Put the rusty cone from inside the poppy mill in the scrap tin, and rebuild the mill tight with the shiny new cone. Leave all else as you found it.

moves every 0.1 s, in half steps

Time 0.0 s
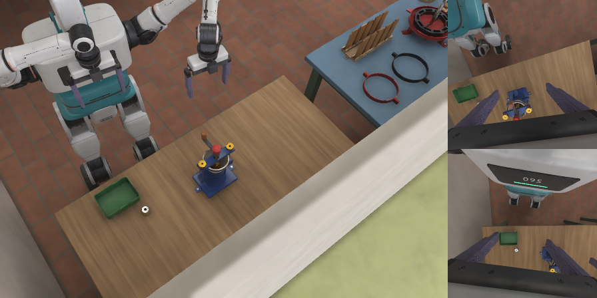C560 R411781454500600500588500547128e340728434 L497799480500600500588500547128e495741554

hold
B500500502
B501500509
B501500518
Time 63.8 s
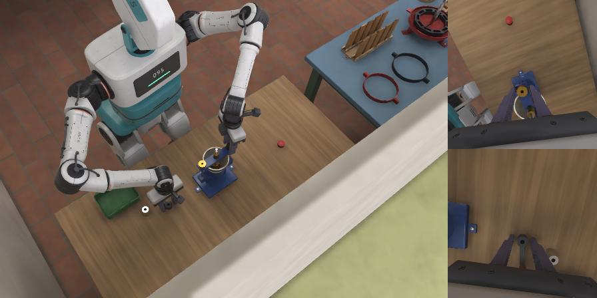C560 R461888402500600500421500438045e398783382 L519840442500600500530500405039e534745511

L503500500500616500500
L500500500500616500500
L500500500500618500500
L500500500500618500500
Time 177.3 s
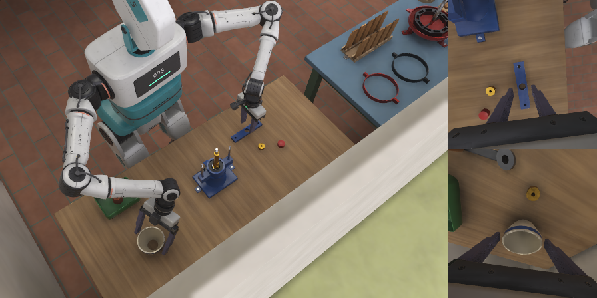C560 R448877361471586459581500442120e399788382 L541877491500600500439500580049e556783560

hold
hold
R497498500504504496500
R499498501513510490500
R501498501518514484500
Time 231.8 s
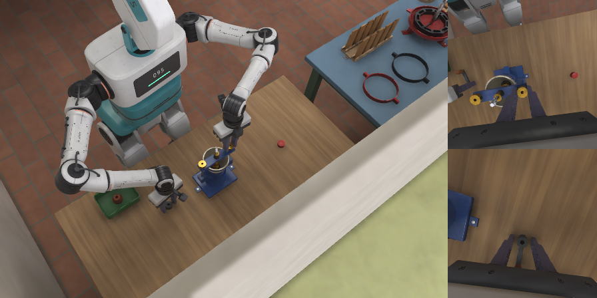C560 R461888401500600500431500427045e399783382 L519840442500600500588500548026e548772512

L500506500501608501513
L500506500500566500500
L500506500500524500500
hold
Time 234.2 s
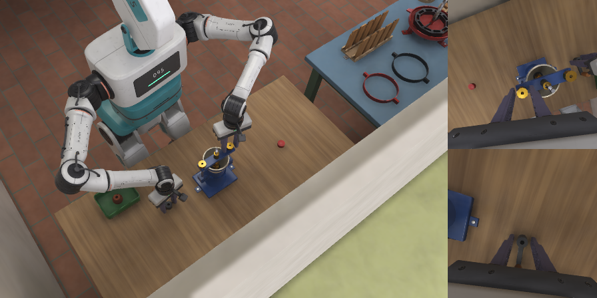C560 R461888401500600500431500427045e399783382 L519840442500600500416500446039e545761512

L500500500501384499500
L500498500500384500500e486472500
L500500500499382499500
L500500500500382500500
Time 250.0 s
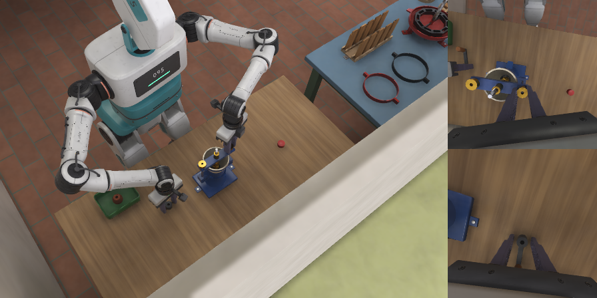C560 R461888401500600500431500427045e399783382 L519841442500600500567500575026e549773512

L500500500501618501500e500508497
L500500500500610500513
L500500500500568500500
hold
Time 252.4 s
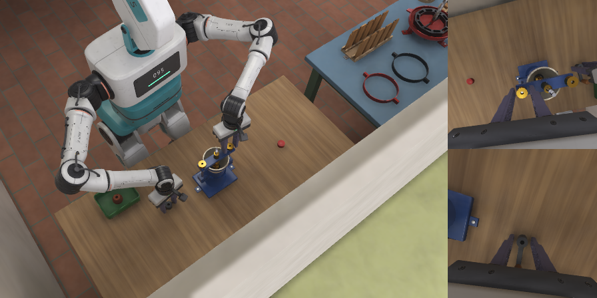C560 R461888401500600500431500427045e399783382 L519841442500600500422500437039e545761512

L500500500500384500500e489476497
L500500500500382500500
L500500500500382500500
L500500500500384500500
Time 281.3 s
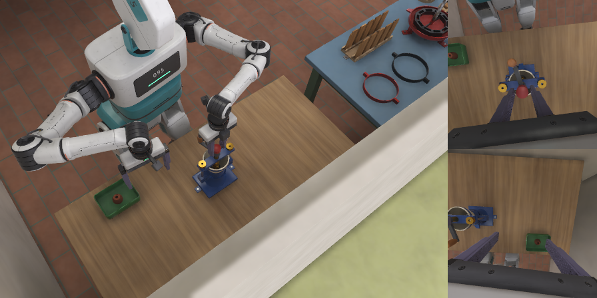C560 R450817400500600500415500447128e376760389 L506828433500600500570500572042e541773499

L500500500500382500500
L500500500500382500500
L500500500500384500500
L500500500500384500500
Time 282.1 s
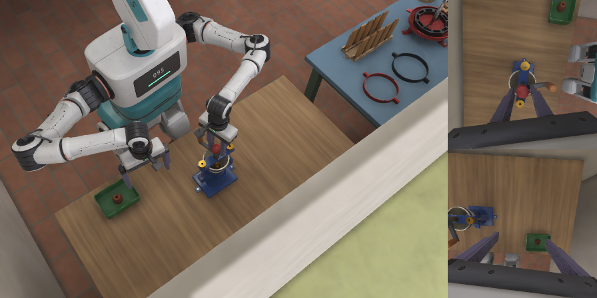C560 R450817400500600500415500447128e376760389 L507828433500600500414500552042e540768500

L500500500500384500500
L500500500500382500500
L500500500500382500500
L500500500500384500500
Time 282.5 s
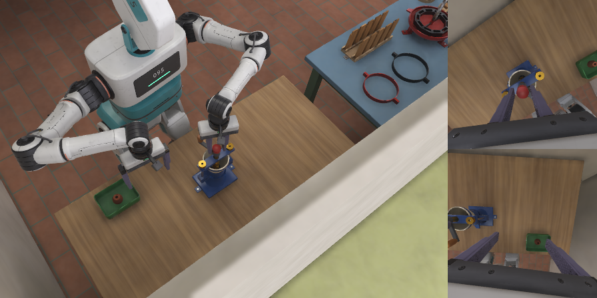C560 R450817400500600500415500447128e376760389 L506828433500600500406500466042e539765501

L500498500500384500500
L499500501501382499500e492476503
L500500500501382499500
L500500500500382500500
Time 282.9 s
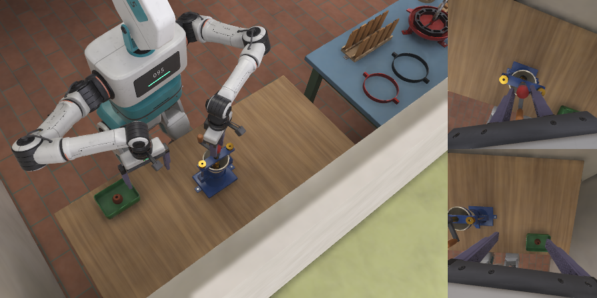C560 R450817400500600500415500447128e376760389 L506828433500600500468500405042e538760501

L500500500500384500500
L500500500500384500500
L499500499500390500460
L500500500501432499460
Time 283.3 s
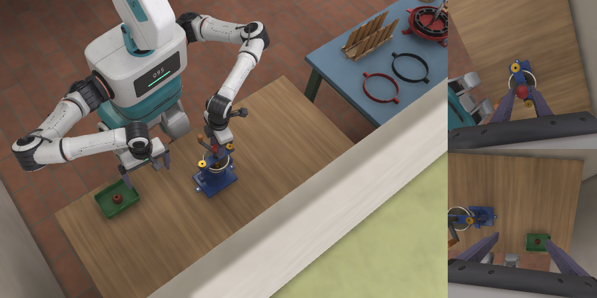C560 R450817400500600500415500447128e376760389 L506828433500600500552500415042e536756502

L500500500500478500460
L500500500
L500500500500500500500
L500500500500500500490
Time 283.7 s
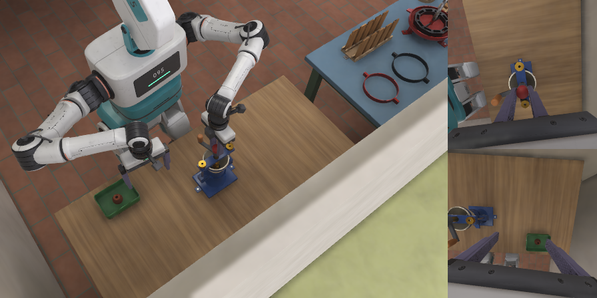C560 R450817400500600500415500447128e376760389 L506828433500600500561500420031e536755502

L500500500500508500490
L500500500500550500490
L500500500500594500500
L500500500500614500500e506516497
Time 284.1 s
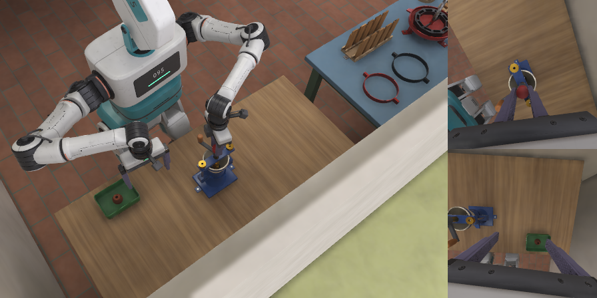C560 R450817400500600500415500447128e376760389 L506828433500600500527500404031e537758502

L500500500500616500500
L500500500500616500500
L500500500500618500500
L500500500500618500500
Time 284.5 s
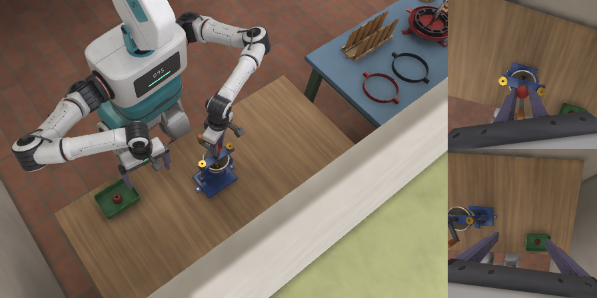C560 R450817400500600500415500447128e376760389 L506828433500600500442500418031e538762501

L500500500500618500500
L501500501500618500500
L501500501500616500500
L501500501500616500500
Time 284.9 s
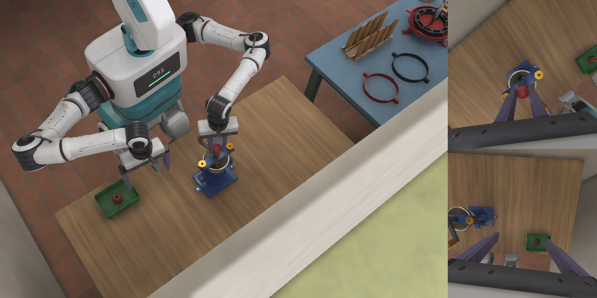C560 R450817400500600500415500447128e376760389 L506828433500600500400500494031e540766500

L501500501500618500500
L501500501500618500500e503508500
L501500501500618500500
L501500501500618500500
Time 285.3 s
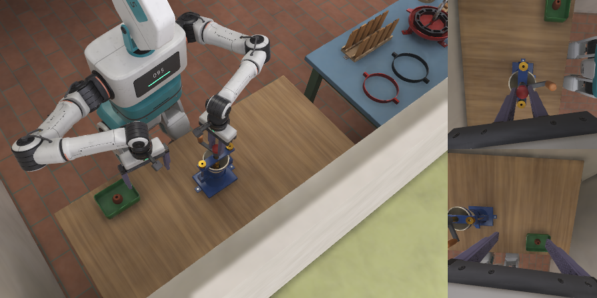C560 R450817400500600500415500447128e376760389 L506828433500600500433500574031e540769500

L501500501500616500500
L501500501500616500500
L503500500500618500500
L503500500500618500500
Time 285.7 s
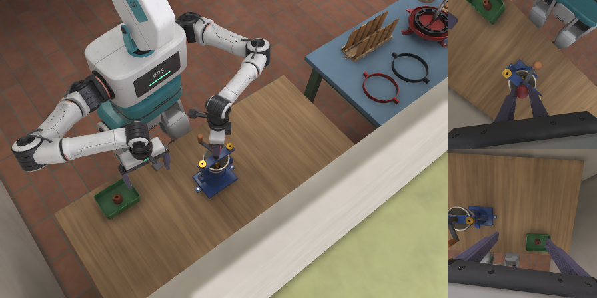C560 R450817400500600500415500447128e376760389 L506828433500600500516500599031e541772499

L503500500500618500500
L503500500500618500500
L503500500500616500500
L503500500500616500500
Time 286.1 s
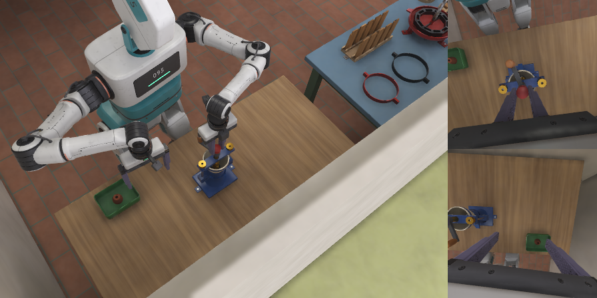C560 R450817400500600500415500447128e376760389 L506828433500600500587500549031e541775498

L503500500500610500512
L501500499501568501500
L501500499501524501500
L500500500
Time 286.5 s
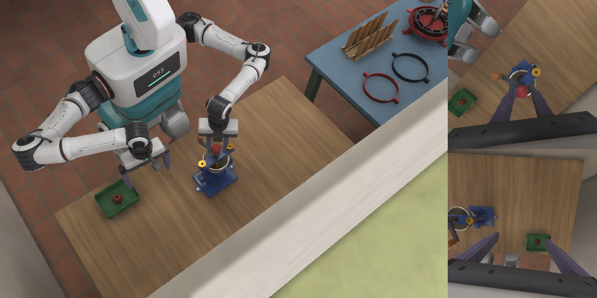C560 R450817400500600500415500447128e376760389 L507828433500600500600500498043e541776498

L499500501500490500500
L500500500500448500500e500488503
L500500500500406500500
L500500500499386499500
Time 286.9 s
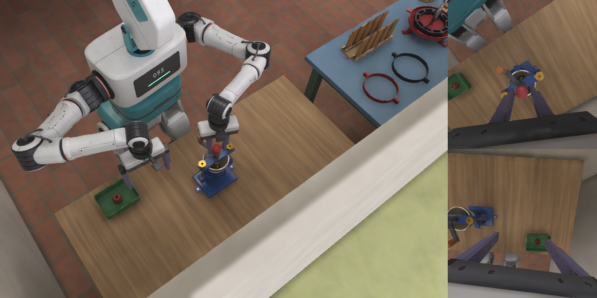C560 R450817400500600500415500447128e376760389 L507828433500600500594500535043e541775499

L500500500500384500500
L500500500500384500500
L500500500500382500500
L500500500500382500500
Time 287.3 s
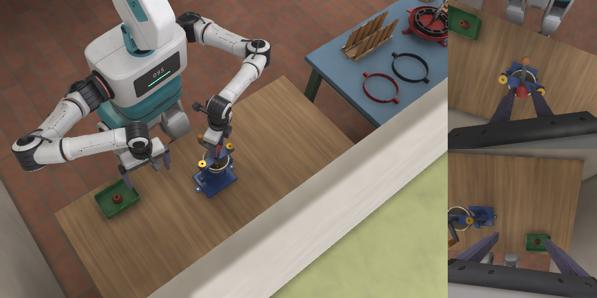C560 R450817400500600500415500447128e376760389 L506828433500600500531500595043e541773499

L500500500500382500500
L500500500500382500500
L499500499500384500500
L500500500500384500500e497482503
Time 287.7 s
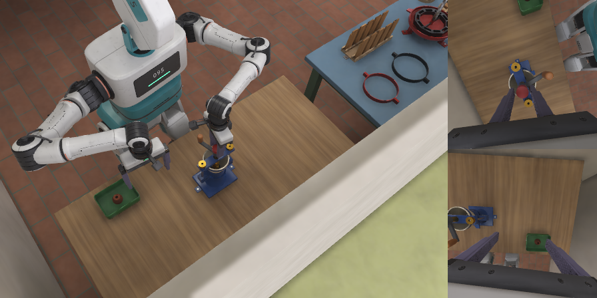C560 R450817400500600500415500447128e376760389 L506828433500600500446500584043e540771499

L500500500500382500500
L500498500500382500500
L500500500500384500500
L500500500499384499500
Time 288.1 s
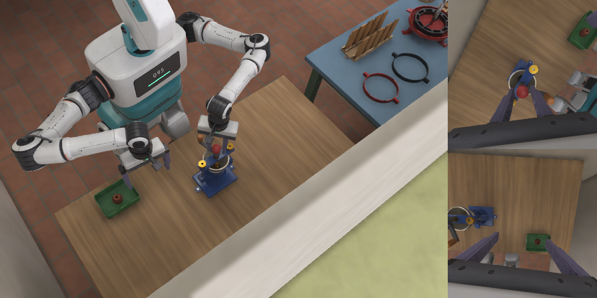C560 R450817400500600500415500447128e376760389 L506828433500600500401500510043e540767500

L500500500500382500500
L500500500500382500500
L500500500500382500500e493476504
L500498500500384500500
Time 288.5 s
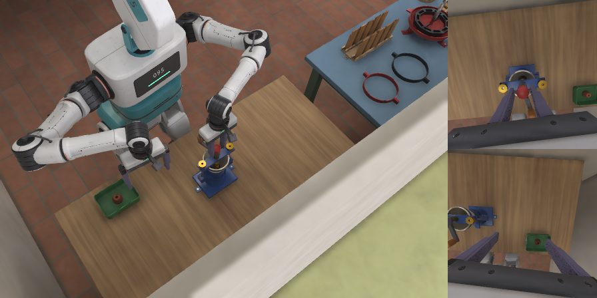C560 R450817400500600500415500447128e376760389 L506828433500600500430500428043e539763501

L500498500500384500500
L500500500500382500500
L500500500501382499500
L497500500500384500500
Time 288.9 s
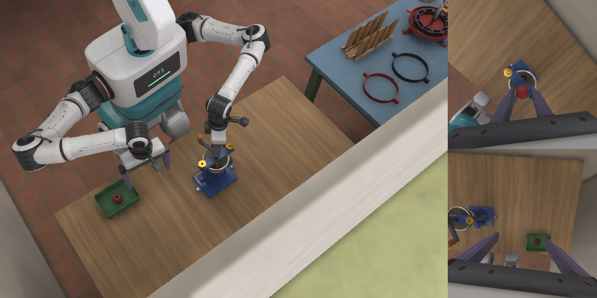C560 R450817400500600500415500447128e376760389 L507828433500600500513500401043e537758502

L499500499500392500460
L501500501500432500460
L500500500500476500460
hold
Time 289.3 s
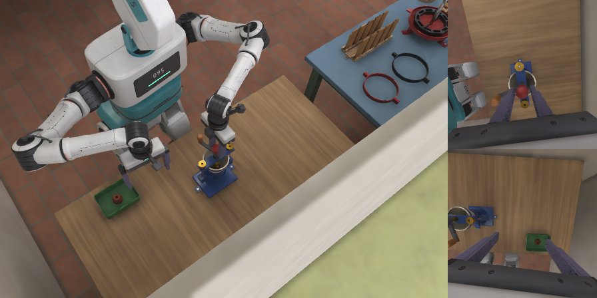C560 R450817400500600500415500447128e376760389 L506828433500600500561500421039e536756502

L500500500500500500461
hold
hold
hold
L500500500500550500500
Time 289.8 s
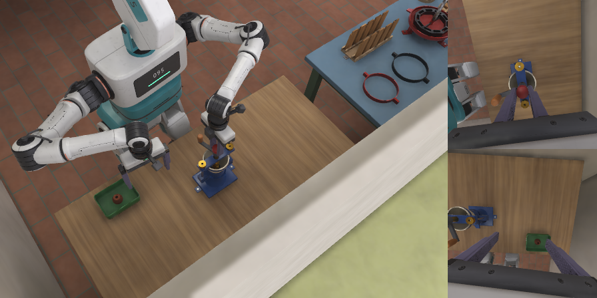C560 R450817400500600500415500447128e376760389 L506828433500600500557500418031e536756502

L500500500500600500500
L500500500500616500500
L500500500500618500500
L500500500500618500500e506516497
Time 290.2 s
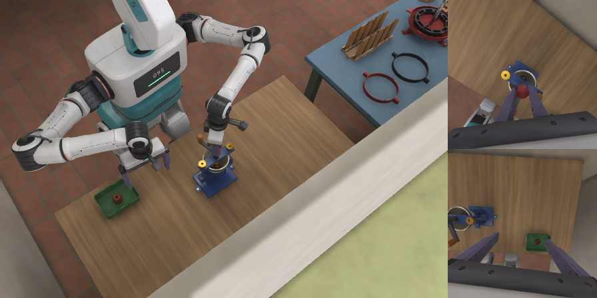C560 R450817400500600500415500447128e376760389 L506828433500600500472500404031e538761501

L500500500500616500500
L500500500500618500500
L500500500500618500500
L501500501500618500500
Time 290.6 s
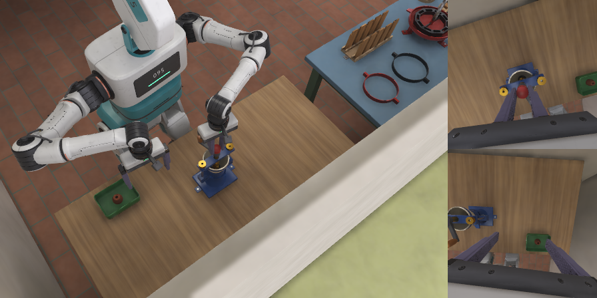C560 R450817400500600500415500447128e376760389 L506828433500600500408500462031e539764501

L501500501500618500500
L501500501500616500500
L501500501500616500500
L501500501500618500500
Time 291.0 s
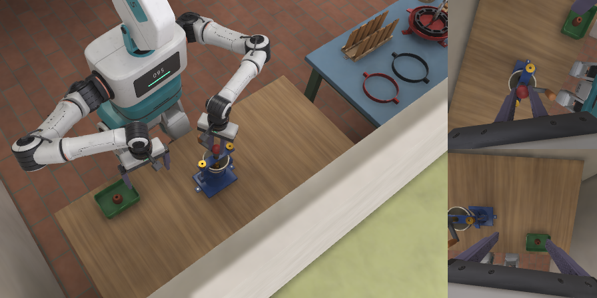C560 R450817400500600500415500447128e376760389 L506828433500600500412500548031e540769500

L501500501500618500500e501506499
L501500501500618500500
L501500501500616500500
L501502501500616500500
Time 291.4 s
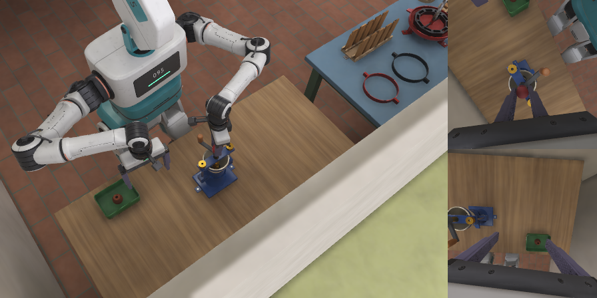C560 R450817400500600500415500447128e376760389 L506828433500600500482500598031e540771499

L503502500500618500500
L503502500500618500500
L503502500500618500500
L503502500500618500500
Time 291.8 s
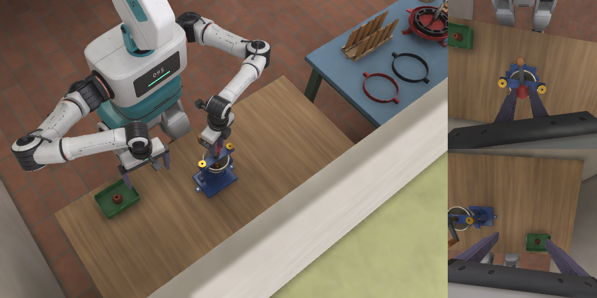C560 R450817400500600500415500447128e376760389 L506828433500600500566500575031e541774499

L503502500500616500500
L503502500500616500500
L503502500500610500512
L501500499501568501500
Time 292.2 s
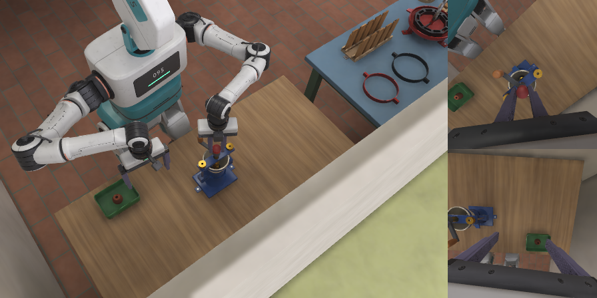C560 R450817400500600500415500447128e376760389 L506828433500600500600500503031e541776498

L501500499501522501500
L500502500
L499502501500492500500
L499500501500450500500
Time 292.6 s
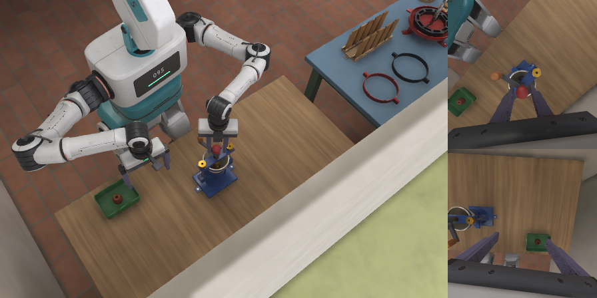C560 R450817400500600500415500447128e376760389 L506829433500600501600500506043e541776498

L500498500500406500500
L500500500499386499500e501484507
L500500500499384499500
L500500500500384500500
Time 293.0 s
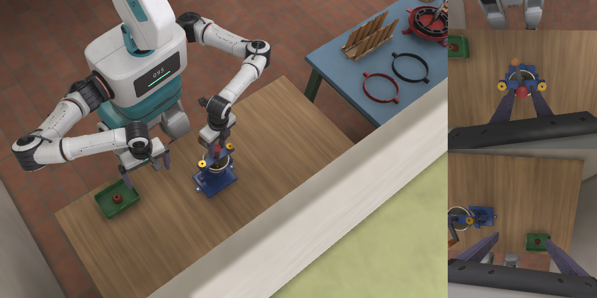C560 R450817400500600500415500447128e376760389 L506829433500600500561500579043e541774499

L500500500500382500500
L500500500500382500500
L500500500500382500500
L500500500500382500500
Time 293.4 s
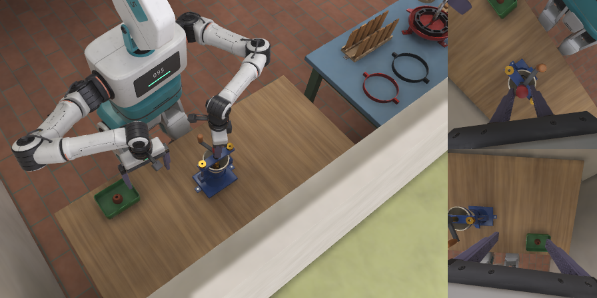C560 R450817400500600500415500447128e376760389 L506829433500600500476500597043e540772499

L499500499500384500500
L500500500500384500500
L500500500500382500500e499480507
L500498500499382499500
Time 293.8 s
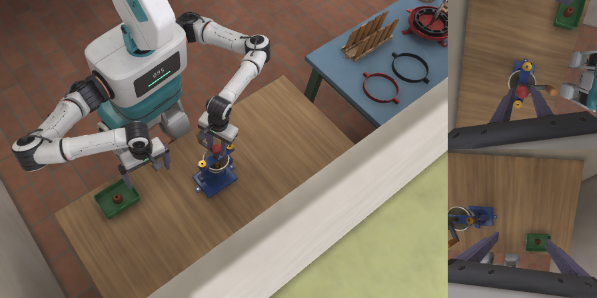C560 R450817400500600500415500447128e376760389 L506829433500600500409500542043e540769500

L500498500499384499500
L500500500500384500500
L500500500500382500500
L500500500500382500500
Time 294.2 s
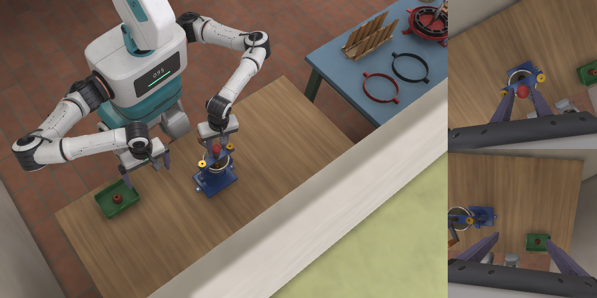C560 R450817400500600500415500447128e376760389 L506829433500600500411500455043e539765501

L500500500500384500500
L500500500500384500500
L500500500500382500500
L500500500500382500500
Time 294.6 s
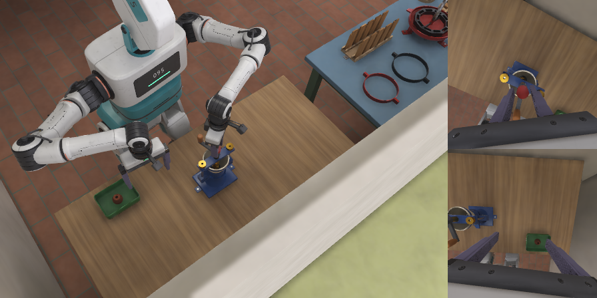C560 R450817400500600500415500447128e376760389 L507829433500600500468500405043e538762501

L499500499500384500500e490476501
L500500500501384499500
L500500500500390500460
L500500500500432500460
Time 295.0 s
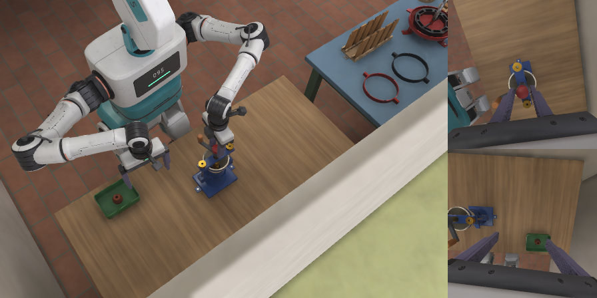C560 R450817400500600500415500447128e376760389 L506829433500600500557500418043e536757502

L500500500500476500460
L500500500
hold
L500500500500502500490
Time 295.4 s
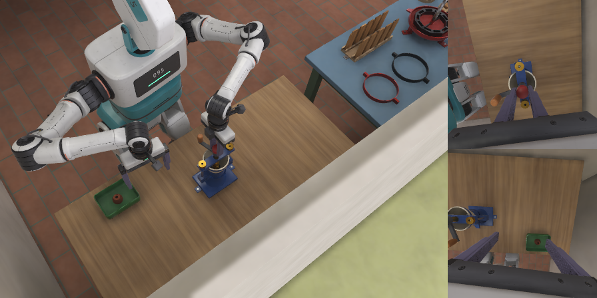C560 R450817400500600500415500447128e376760389 L506829433500600500561500420031e536756502

L500500500500508500490
L500500500500548500490
L500500500500592500500
L500500500500610500500
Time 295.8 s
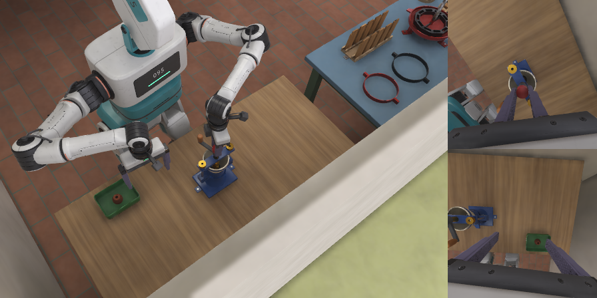C560 R450817400500600500415500447128e376760389 L506829433500600500518500402030e537758502

L500500500500612500500
L500500500500612500500
L500500500500612500500
L500500500500614500500
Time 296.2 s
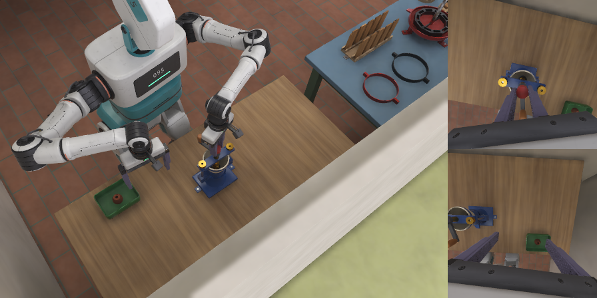C560 R450817400500600500415500447128e376760389 L506829433500600500437500422030e539763501

L501500501500614500500
L501498501500612500500e503510497
L501498501500612500500
L501498501500614500500
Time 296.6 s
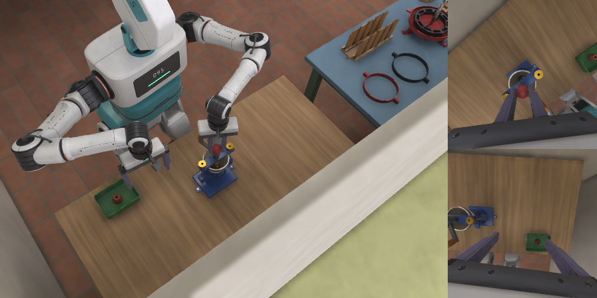C560 R450817400500600500415500447128e376760389 L506829433500600500400500497030e540766500

L501498501500614500500
L501498501500614500500
L501498501500612500500
L501498501500612500500
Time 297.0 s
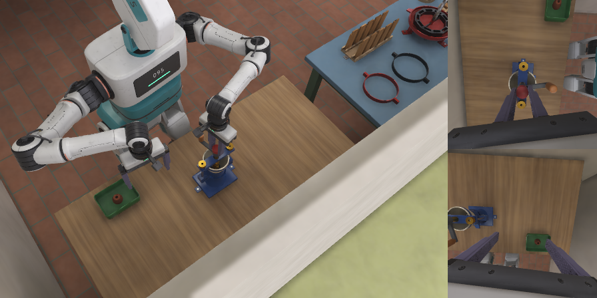C560 R450817400500600500415500447128e376760389 L506829433500600500433500574030e541770500

L501498501500614500500
L501498501500614500500
L501498501500612500500
L501498501500612500500
